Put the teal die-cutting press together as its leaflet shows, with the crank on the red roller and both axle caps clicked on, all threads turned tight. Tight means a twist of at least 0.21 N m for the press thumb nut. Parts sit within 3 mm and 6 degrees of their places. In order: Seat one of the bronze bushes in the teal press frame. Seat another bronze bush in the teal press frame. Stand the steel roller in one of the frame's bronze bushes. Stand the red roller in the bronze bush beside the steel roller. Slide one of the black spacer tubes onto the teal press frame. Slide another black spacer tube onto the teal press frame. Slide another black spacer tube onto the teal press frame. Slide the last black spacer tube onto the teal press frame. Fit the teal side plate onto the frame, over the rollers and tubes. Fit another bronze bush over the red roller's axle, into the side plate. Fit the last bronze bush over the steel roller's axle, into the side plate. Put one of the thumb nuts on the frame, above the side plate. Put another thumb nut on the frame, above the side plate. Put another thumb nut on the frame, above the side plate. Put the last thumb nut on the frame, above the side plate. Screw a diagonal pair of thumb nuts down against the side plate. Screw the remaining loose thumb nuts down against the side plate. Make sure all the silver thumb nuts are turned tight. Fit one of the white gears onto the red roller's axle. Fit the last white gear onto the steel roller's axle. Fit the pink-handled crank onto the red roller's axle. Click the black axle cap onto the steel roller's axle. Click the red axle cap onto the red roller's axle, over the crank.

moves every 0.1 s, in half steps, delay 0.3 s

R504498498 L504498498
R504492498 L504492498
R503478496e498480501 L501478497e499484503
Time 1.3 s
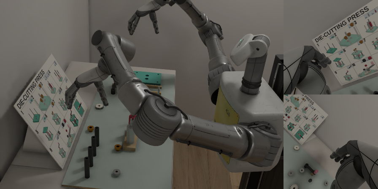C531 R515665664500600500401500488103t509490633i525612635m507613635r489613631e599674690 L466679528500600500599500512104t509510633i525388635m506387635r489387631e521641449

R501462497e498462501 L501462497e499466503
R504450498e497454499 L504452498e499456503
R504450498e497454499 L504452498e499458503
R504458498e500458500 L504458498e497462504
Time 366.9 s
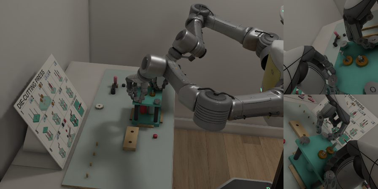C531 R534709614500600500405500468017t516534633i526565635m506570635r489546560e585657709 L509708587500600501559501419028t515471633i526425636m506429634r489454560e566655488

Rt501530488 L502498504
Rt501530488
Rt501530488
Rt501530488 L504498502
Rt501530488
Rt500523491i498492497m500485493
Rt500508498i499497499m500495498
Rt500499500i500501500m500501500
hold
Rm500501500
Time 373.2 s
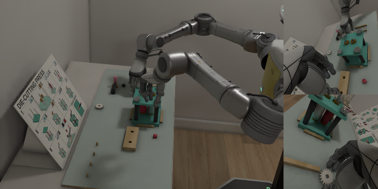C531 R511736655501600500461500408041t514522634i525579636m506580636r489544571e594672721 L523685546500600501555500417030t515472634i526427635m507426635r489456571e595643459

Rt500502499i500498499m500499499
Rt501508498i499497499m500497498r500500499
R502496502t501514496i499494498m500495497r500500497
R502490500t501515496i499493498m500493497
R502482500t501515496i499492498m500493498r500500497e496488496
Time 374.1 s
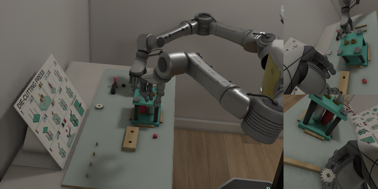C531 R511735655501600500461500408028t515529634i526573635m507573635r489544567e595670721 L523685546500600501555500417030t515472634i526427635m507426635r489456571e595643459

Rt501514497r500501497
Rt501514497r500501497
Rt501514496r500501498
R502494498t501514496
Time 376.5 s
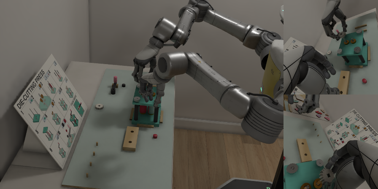C531 R517694602501600499421500439028t515529634i526573635m507572635r489547560e579645697 L523685546500600501555500417030t515472634i526427635m507426635r489456571e595642459

R500498504t501514497
Rt501514496
R502498504t501514496
Rt501514496
Rt501514497
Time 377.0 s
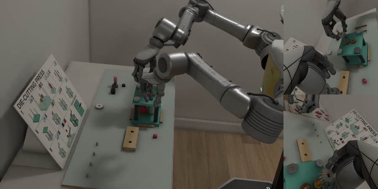C531 R516694602501600499421500439028t515528634i526573635m507572635r489547560e579645697 L523685545500600501555501417030t515472634i526427635m507426635r489456571e595642459

Rt501514497
R502502502t501514497
R504506504t501514497
R504508504t501514497
R502508504500500502500t501514496
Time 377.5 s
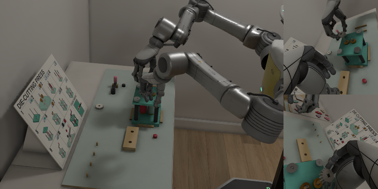C531 R516694602501600499421500439028t515528634i526573635m507572635r489547560e579645697 L523685545500600501555501417030t515472634i526427635m507426635r489456571e595642459

R502510502t501514496
R502512502t501514496
R502514502t500514497
R502512502t500514497
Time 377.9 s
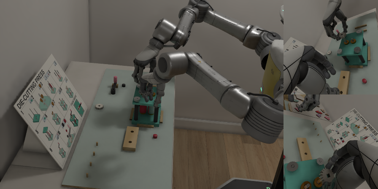C531 R517696602500600499421500439028t515529634i526573635m507572635r489547560e579646697 L523685545500600501555501417030t515472634i526427635m507426635r489456571e595642459

R504508502t500514497
Rt500514497
R502500502t500514496
Rt500514496
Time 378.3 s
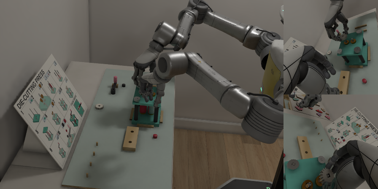C531 R516699602500600499421499439028t515528634i526573635m507572635r489547560e579648698 L523685545500600501555501417030t515472634i526427635m507426635r489456571e595642459

Rt500514496
R502510502t500514497
R502534502t500514497
R504542502t500514497
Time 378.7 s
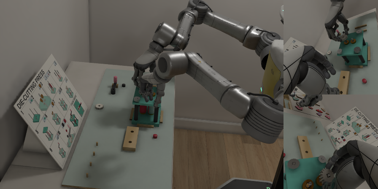C531 R516700602500600499421499439028t515529634i526573635m507572635r489547560e579648698 L523685545500600501555501417030t515472634i526427635m507426635r489456571e595642459

R502528502t500514497
R502512502500500500500t500514496
Rt500514496
Rt500514496
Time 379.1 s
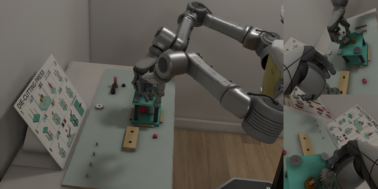C531 R517706602500600499421500439028t515528634i526573635m507572635r489547560e578652698 L523685545500600501555501417030t515472634i526427635m507426635r489456571e595642459

Rt500514497
Rt500514497
Rt500507499i499496499m500497499
R502498502t500500499i500500501m500499500
Rt500499500i500501500m500501500
hold
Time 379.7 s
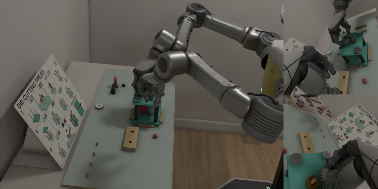C531 R517707602500600499421500439030t515527634i526574636m507573636r489547560e578653698 L523685545500600501555501417030t515472634i526427635m507426635r489456571e595642459

Ri500501499m500501500
Rt500499500i500502500m500502500
Rt500497500i500503500m500504500
Rm500503500
Rt500499500r500498504
Rr500497507
